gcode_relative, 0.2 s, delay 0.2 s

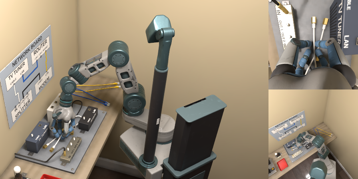R 294 439 40, -19 26 -95, 97 -11 -23, 25, tips 0 -21 158, 20 0 157, 0 23 157, -23 0 158. Base. Camera -910 912 1312, 64 -47 -61, -55 -83 7

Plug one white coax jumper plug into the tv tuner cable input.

G91 G1 X-4.9 Y7.7 Z7.4 A3.4 B2.3 C-0.2 S23.7
